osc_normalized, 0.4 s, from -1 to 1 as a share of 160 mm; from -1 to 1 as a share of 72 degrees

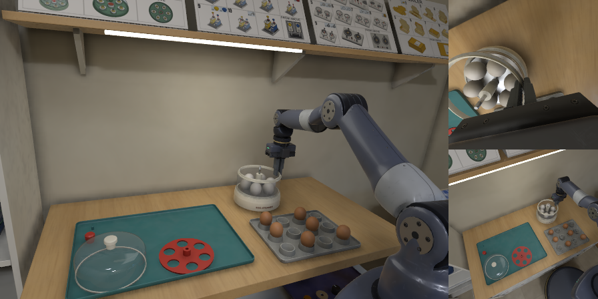R 666 -243 125, 0 0 -100, -32 -95 0, 7. Base. Camera -52 612 540, 75 -59 -29, -60 -79 7

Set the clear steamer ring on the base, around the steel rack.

[0.002, 0.000, -0.003, 0.000, 0.000, 0.000, 0.63, 0.000, 0.000, 0.000]
